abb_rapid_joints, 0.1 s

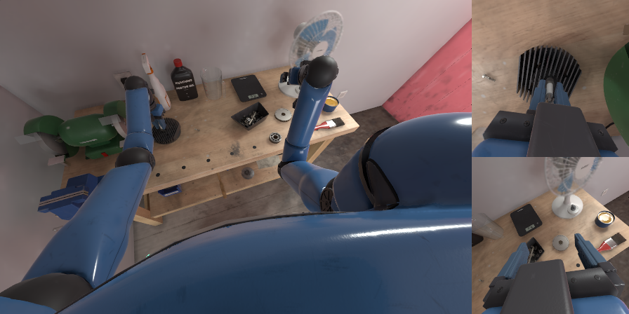R joints 23 27 133 0 -110 0, 553 -416 1178, 71 -30 -64, -39 -92 0, 94. L joints -5 53 48 0 -101 162, 707 166 951, -1 0 -100, 39 92 0, 21. Torso joints 678. Camera 92 -21 1585, 46 -15 -88, -32 -95 0
T_ROB_R: MoveAbsJ [23.1,27.3,132.6,0.3,-109.9,0.1], vmax, fine, tool0;
T_ROB_R: g_MoveTo 94.0;
T_ROB_L: MoveAbsJ [-4.5,52.8,48.1,0.0,-101.1,161.8], vmax, fine, tool0;
T_ROB_L: g_MoveTo 21.2;
Set_torso [677.8];

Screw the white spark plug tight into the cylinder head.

T_ROB_L: MoveAbsJ [-4.6,52.5,48.6,-0.2,-101.3,167.3], vmax, fine, tool0;
T_ROB_L: g_MoveTo 8.2;
